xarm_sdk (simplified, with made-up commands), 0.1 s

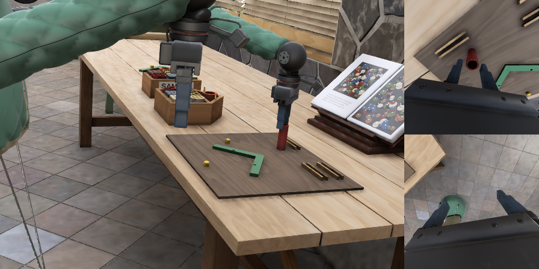R 639 -540 1076, 0 0 -100, 0 -100 0, 110. L 932 169 872, 0 0 -100, -42 -91 0, 40. Camera 662 -1408 1310, 2 95 -30, 100 1 9
right.set_servo_cartesian([638.7, -540.5, 1075.9, 180.0, 0.1, 0.0])
right.set_gripper_position(850)
left.set_servo_cartesian([932.4, 168.6, 872.0, -180.0, -0.1, -25.1])
left.set_gripper_position(313)

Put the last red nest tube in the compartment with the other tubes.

right.set_servo_cartesian([638.8, -540.4, 1075.9, 179.9, 0.1, 0.0])
left.set_servo_cartesian([932.8, 169.6, 871.5, -180.0, -0.1, -25.1])
left.set_gripper_position(274)
